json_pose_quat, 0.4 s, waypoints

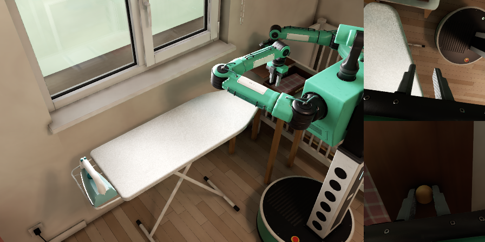R 690 -276 112, 0 0 -100, 100 0 0, 29. L 421 4 221, 0 0 -100, -100 0 0, 32. Base. Camera -525 1293 1356, 60 -42 -68, -59 -81 -3
{"right": {"position": [0.690, -0.276, 0.112], "rotation": [0.000, 0.706, 0.708, 0.000], "gripper": 0.029}, "left": {"position": [0.421, 0.004, 0.221], "rotation": [0.002, 0.708, -0.706, -0.001], "gripper": 0.032}, "base": [0.000, 0.000, 0.000]}

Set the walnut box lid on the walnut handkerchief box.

{"right": {"position": [0.578, -0.283, 0.110], "rotation": [-0.016, 0.703, 0.711, -0.001], "gripper": 0.000}}
